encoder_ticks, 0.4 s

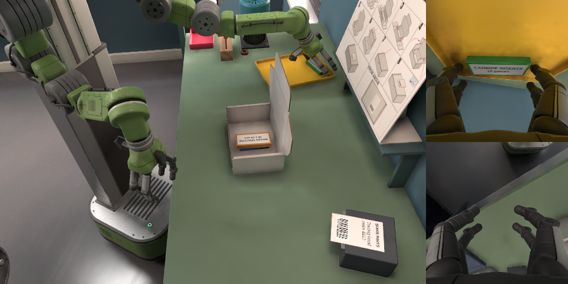R joints 13 -28 87 55 57 -144 -46, 468 -280 941, 7 0 -100, -1 100 0, 60, tips 18 -38 147, 18 38 146, -18 38 147, -18 -38 147. L joints 28 25 31 35 6 -73 -43, 645 552 848, 34 42 -84, -78 63 0, 118, tips 19 67 147, 18 -67 147, -18 -67 147, -18 67 147. Torso joints 716. Base. Camera 897 -643 1633, -39 58 -72, 87 49 -8
2192,1732,3038,2679,2702,415,1524,60,18,-38,147,18,38,146,-18,38,147,-18,-38,147,2362,2333,2405,2452,2119,1221,1558,118,19,67,147,18,-67,147,-18,-67,147,-18,67,147,716,0,0,2048

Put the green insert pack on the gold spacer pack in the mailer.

2191,1733,3038,2678,2702,415,1524,60,18,-37,146,18,38,146,-18,38,147,-18,-37,147,2360,2335,2403,2449,2115,1221,1565,101,18,57,147,18,-57,147,-18,-58,147,-18,58,147,716,0,0,2048
